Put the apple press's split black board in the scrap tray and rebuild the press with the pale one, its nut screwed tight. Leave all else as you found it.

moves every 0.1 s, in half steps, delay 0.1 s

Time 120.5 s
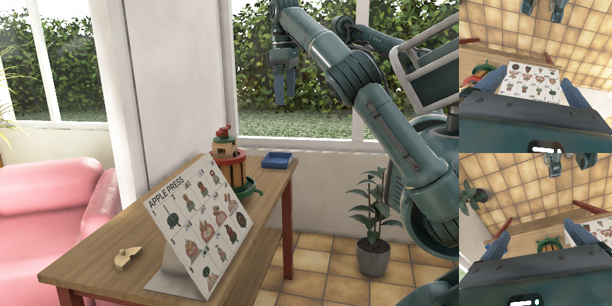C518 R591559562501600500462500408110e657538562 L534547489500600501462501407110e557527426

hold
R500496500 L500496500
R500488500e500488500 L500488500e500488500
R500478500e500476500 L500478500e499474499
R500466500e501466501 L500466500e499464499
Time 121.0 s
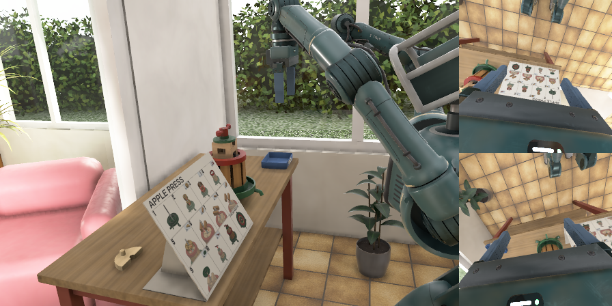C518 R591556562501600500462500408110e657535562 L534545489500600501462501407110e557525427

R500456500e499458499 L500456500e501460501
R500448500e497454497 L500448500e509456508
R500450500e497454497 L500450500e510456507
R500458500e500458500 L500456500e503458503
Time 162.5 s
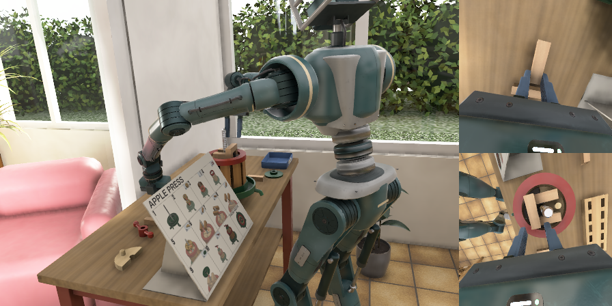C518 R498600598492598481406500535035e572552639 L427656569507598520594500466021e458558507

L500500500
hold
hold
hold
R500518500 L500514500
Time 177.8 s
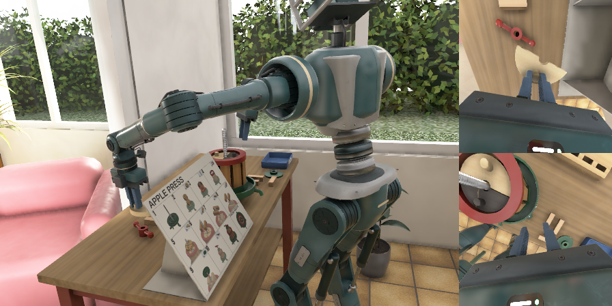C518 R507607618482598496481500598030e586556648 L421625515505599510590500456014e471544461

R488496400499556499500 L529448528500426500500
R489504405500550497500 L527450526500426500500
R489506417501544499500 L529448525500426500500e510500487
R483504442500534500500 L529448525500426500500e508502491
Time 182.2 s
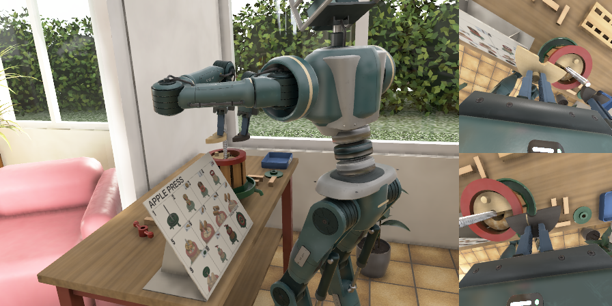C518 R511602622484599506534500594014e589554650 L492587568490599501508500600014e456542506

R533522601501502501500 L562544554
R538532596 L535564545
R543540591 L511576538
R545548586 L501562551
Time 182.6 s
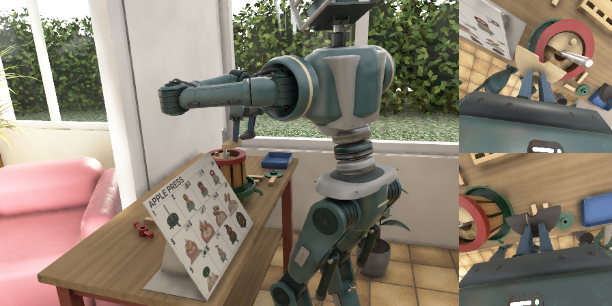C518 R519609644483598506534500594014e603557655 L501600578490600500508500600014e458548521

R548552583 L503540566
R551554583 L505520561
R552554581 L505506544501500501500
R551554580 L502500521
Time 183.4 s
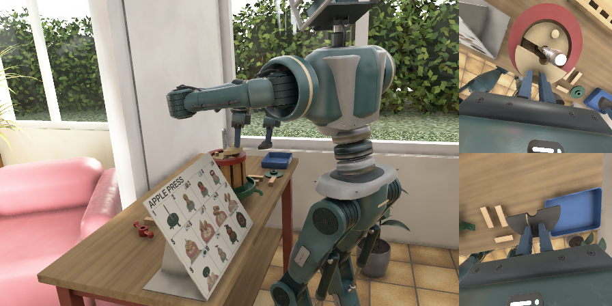C518 R541633680484599506534500594014e621564655 L502606591490599501508500600014e461552532

R551552580
R549552578
R546548573
R535536556503502500500
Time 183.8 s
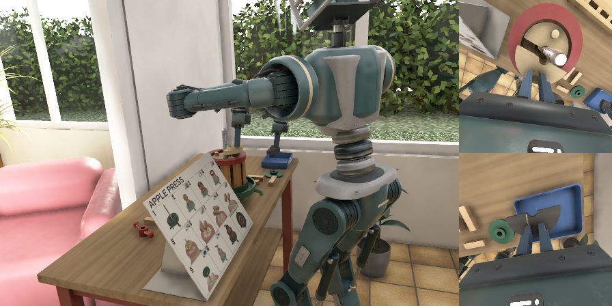C518 R552645697484599505534501594014e621568654 L502606591490599501508500600014e461552532

R522524535
R510510515
R501502504500500500500
hold
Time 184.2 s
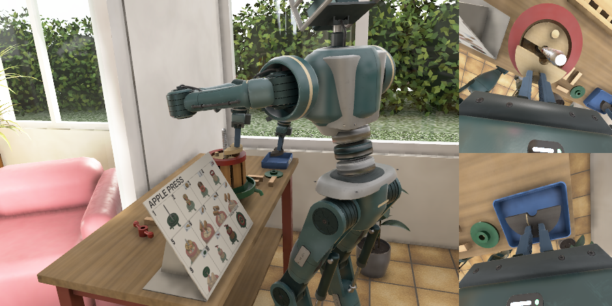C518 R555648701484598506535500594014e620570653 L502606591490599501508500600014e461552532

hold
hold
hold
R493510499 L490506504
R484524499 L480512506500498500500
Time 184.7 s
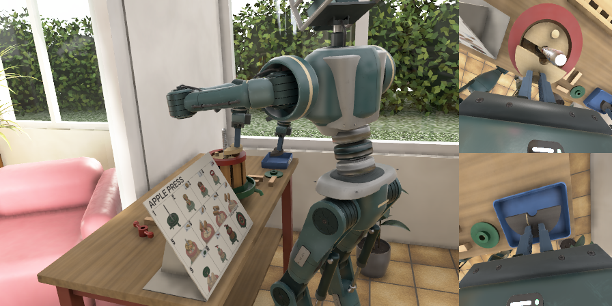C518 R555649701484598506535500594014e619570653 L501606592490599501508500600014e461552532

R487540499 L485520505
R496548499 L493522502
R501544501 L500518500
R501532501 L504514499
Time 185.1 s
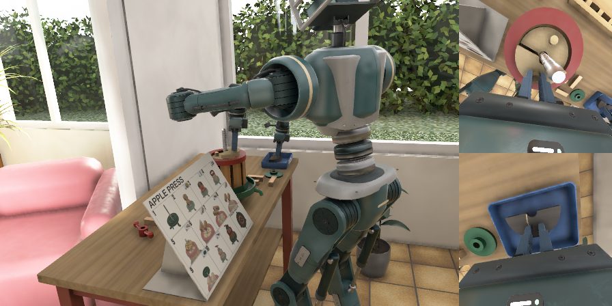C518 R553658701484598506535500594014e613574651 L499611592490599501507500600014e461554531

R500520500 L504514499
R500508500500500500515 L501518499
R500500500500500500511 L499522501
R500498500 L496524501
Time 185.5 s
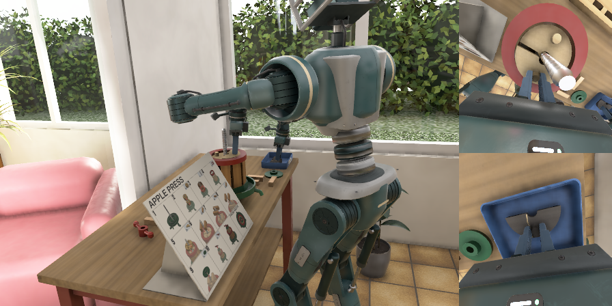C518 R553661701484598506535500594026e612576650 L499615592490599501507500600014e461556531

R500484500 L497516500
R500468500
R499446499
R497434494500498500540
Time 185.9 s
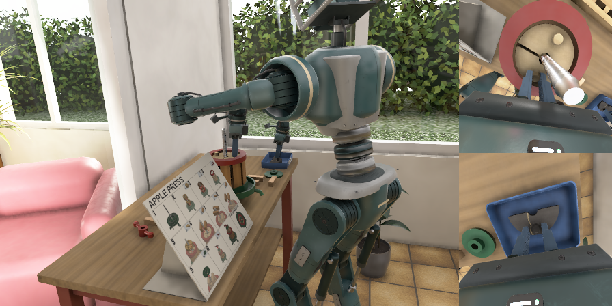C518 R553654701484598506535500594025e615572652 L499616592490599501507500600014e461556531

R490448485500490500540
R483474472497480500540
R469492451499464501540
R456500433499452501540
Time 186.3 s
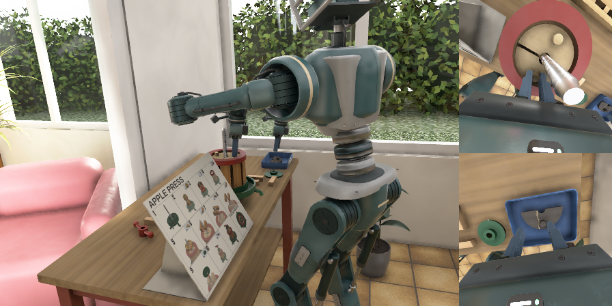C518 R549646695482598503520500598055e619569654 L499616592490599501507500600014e461556531

R449506417500442500538
R445508410500438500500
R446510409499438501500
R446508409499438501500
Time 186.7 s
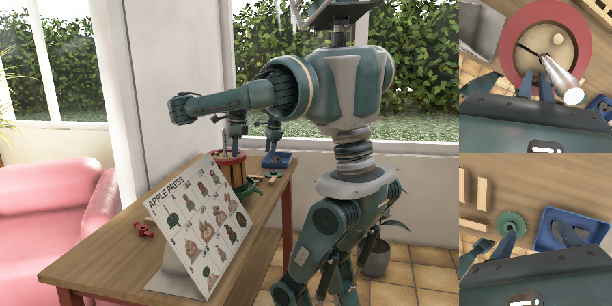C518 R537648676482598495474500597091e615571653 L499616592490599501507500600014e461556531

R445508408499436501500e457504492
R443508409499436501500
R445508410499438501500
R448508410499438501500
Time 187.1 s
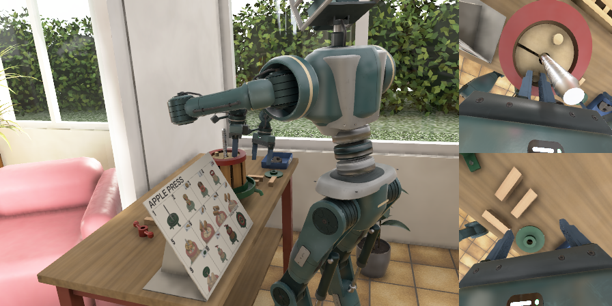C518 R525649655486598486432500573093e604573650 L499616592490599501507500600014e461556531

R449508412499440501500
R453506419499444501500
R465504438500458500500
R478504462500474500500
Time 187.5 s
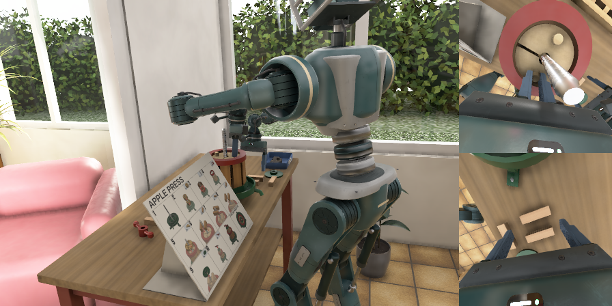C518 R516651638492598481408500540093e592574645 L499616592490599501507500600014e461556531

R488502483500488500500
R497500494500496500500
R500500500
hold
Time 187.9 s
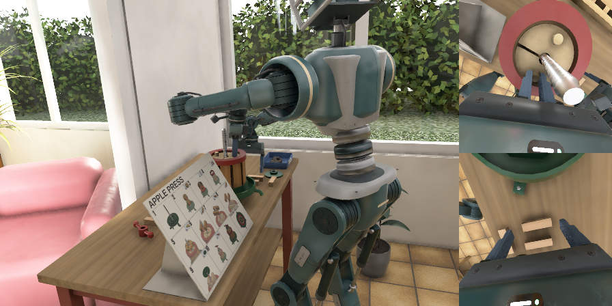C518 R514651636493598481406500534093e590574644 L499616592490599501507500600014e461556531

R499502501
R499512501
R500524500
R501536501
R500542503
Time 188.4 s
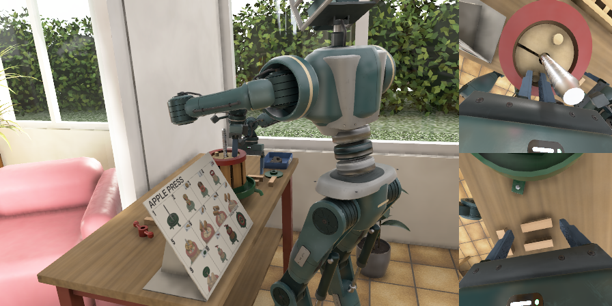C518 R514654636493598481406500535093e589577642 L499616592490599501507500600014e461556531

R500538503
R500530503
R500518503
R500508500500500500460 L500506500500500500515
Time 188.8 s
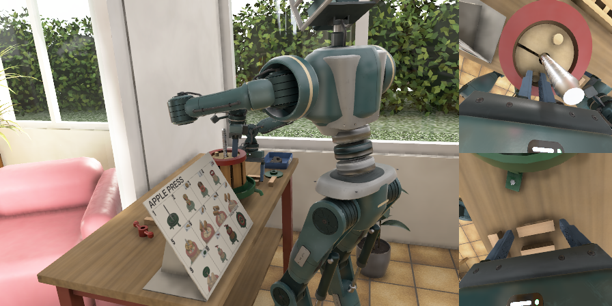C518 R515662637493598481406500535093e588580640 L499616592490599501507500600014e461556531

R500500500500500500460 L500506500500500500511
R500500500500500500460
R500500500500500500460
R500500500500500500490
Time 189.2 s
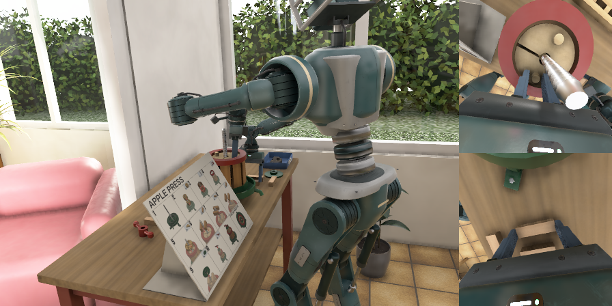C518 R515662637493598481406500535075e588580640 L499617592490599501507500600025e461557531

R500500500500500500490
R500498500500500500490 L500496500
R500484500 L500482500e499482504
R500466500 L504466499e497478503
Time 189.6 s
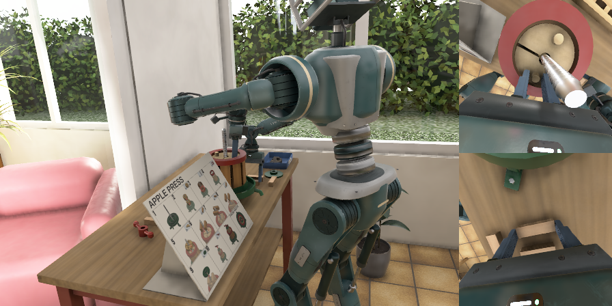C518 R514661636493598481406500535075e588579641 L499615592490599501507500600025e461555531

R499444499 L518460493e499482504
R496424496 L531460483500502500540
R494410489 L519464466500514500540
R491404483 L495466451501526501540
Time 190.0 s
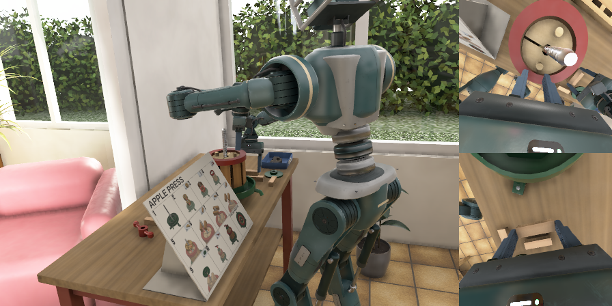C518 R514645635493598481406500535075e591572645 L504607588490599502512499599040e460551530

R488402480 L462466438501538501540
R487402479 L438468437501548501540
R485400478 L417482459501556501537
R483402472 L404496485501560501500
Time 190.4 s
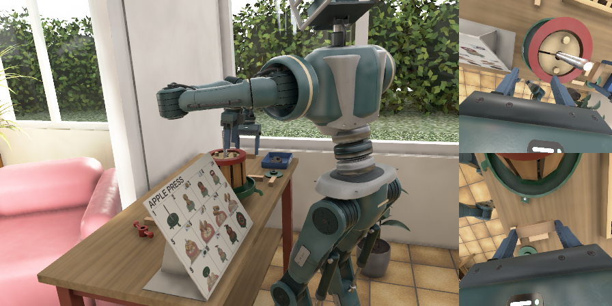C518 R511623631493598481406500535075e590562649 L491601577490599508545498589065e456547509

R474414458 L397510503501558501500
R464430443 L394520514501554501500
R455452429499500501500 L394526520503554503500
R449474420 L400532523503554503500
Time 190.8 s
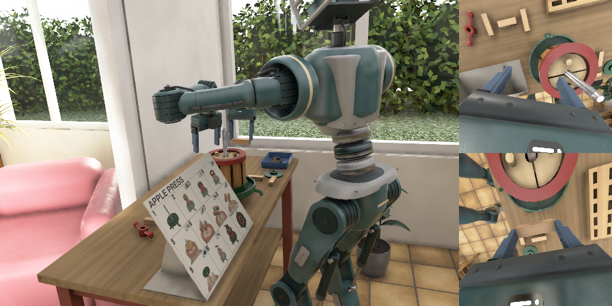C518 R504608619493598481406500535075e582555646 L468604579493599513578497563095e457548498

R448492419 L407546524503556503500
R449502423500500500500 L417562525503558503500
R461504443 L431580525503558503500e499520527
R477502464 L447592526503556503500
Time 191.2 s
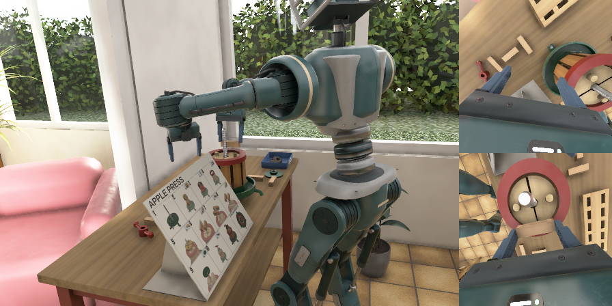C518 R493607603493598481406500535075e569555637 L449617584499599517597497525095e457551501

R488500483 L458596526504554504500
L469602523504552501500
L473602522504550501500
L475598520503546503500
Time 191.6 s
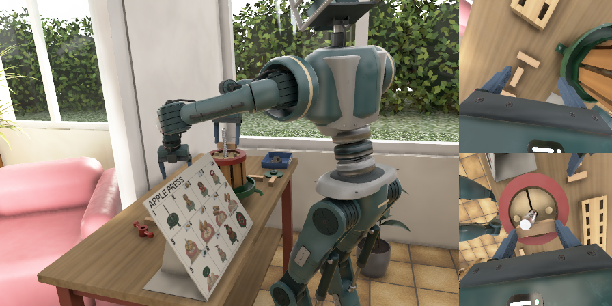C518 R492607601493598481406500535075e568555635 L441639589504598519599498485095e458561510

L480574517503536503500
L490548513501524501500
L499524507501512501500
hold
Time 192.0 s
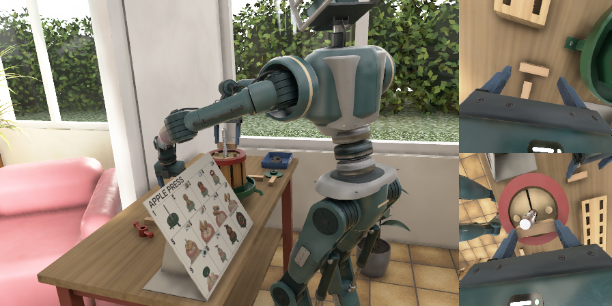C518 R492607601493598480406500535075e568555635 L438651591507598519594500467095e461567517

hold
hold
R501512501 L499512501
R501526501 L499526501
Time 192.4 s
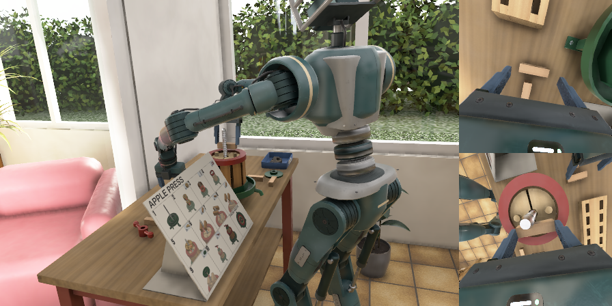C518 R492608601493598480406500535075e568556635 L438651592507598520594500467095e461567517

R500530500 L501538501
R500528500 L501544501
R500518500 L500538500
R500506500 L500530500
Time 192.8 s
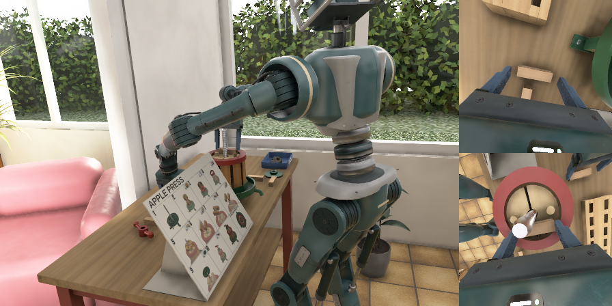C518 R492613601493598480406500535075e568558635 L438660592507598520594500467095e463572520

L500516500
L500508500
hold
hold
